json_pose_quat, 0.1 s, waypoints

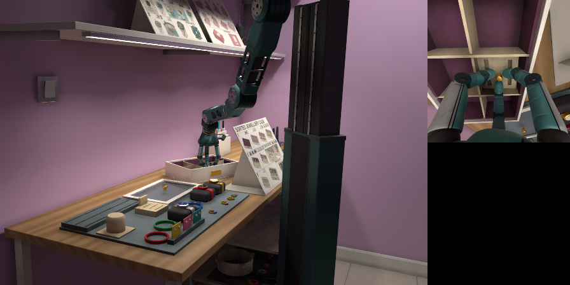R 112 -460 60, 0 4 -100, 21 98 4, 18, tips 0 -17 152, 15 9 153, -15 9 153. Base. Camera 783 1263 489, -37 -91 -17, -93 37 2
{"arm": {"position": [0.112, -0.460, 0.060], "rotation": [0.001, -0.105, -0.994, -0.019], "gripper": 0.018, "thumb": [0.000, -0.017, 0.152], "index": [0.015, 0.009, 0.153], "middle": [-0.015, 0.009, 0.153]}, "base": [0.000, 0.000, 0.000]}

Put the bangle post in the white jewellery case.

{"arm": {"rotation": [0.001, -0.109, -0.994, -0.017], "gripper": 0.019, "thumb": [0.000, -0.018, 0.152], "index": [0.016, 0.010, 0.153], "middle": [-0.016, 0.009, 0.153]}, "base": [0.000, 0.000, 0.001]}
